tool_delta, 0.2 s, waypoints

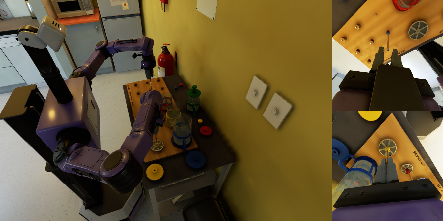R -75 678 543, 0 100 0, -97 0 25, 5. L -123 616 949, 0 100 0, -47 0 -88, 22. Base. Camera 818, -2 70 71, 100 3 0

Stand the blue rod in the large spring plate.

R500500500500500501495 L500500500 B500500500
